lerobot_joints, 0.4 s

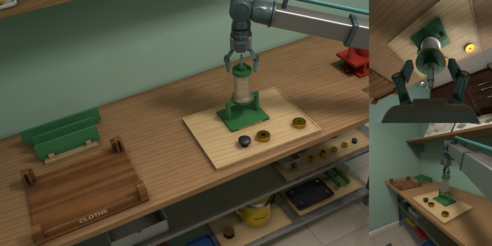R joints 32 105 224 226 0 -105 -90, 797 -464 227, 0 0 -100, -85 53 0, 79. Torso joints 613. Camera 1422 634 1035, -26 -73 -63, -91 41 -10
{"j1.pos": 31.9, "j2.pos": 104.7, "j3.pos": 224.0, "j4.pos": 225.6, "j5.pos": 0.1, "j6.pos": -104.8, "j7.pos": -90.1, "grip.pos": 83, "t1.pos": 613.1}

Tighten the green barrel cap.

{"j1.pos": 31.9, "j2.pos": 104.7, "j3.pos": 224.0, "j4.pos": 225.6, "j5.pos": 0.1, "j6.pos": -104.8, "j7.pos": -91.7, "grip.pos": 57, "t1.pos": 613.1}
